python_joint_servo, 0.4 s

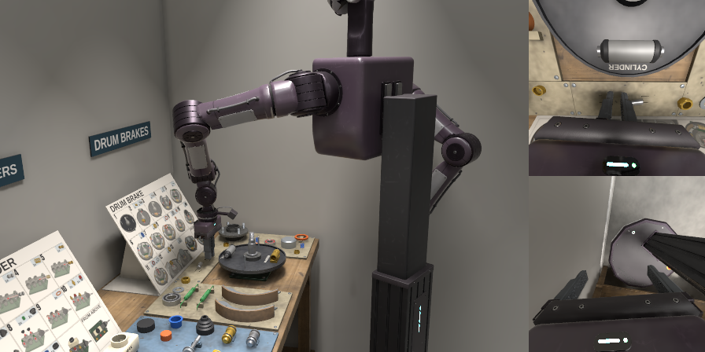R joints -56 1 1 92 0 -35 135, 26 -233 727, 0 -1 -100, -71 71 -1, 110. L joints 76 43 -120 86 -50 -7 -22, 445 256 892, 0 0 -100, -41 91 0, 13. Torso joints 923. Base. Camera -675 1167 1502, 67 -70 -24, -73 -68 -2
right.servo_j([-0.980, 0.011, 0.009, 1.599, -0.006, -0.617, 2.364])
right.gripper.move(0.110)
left.servo_j([1.332, 0.748, -2.092, 1.500, -0.874, -0.129, -0.392])
left.gripper.move(0.013)
torso.move(0.923)
base.move(0.000, 0.000, 0.000)

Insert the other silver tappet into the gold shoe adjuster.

left.servo_j([1.287, 0.825, -1.981, 1.532, -0.941, -0.166, 0.002])
left.gripper.move(0.027)
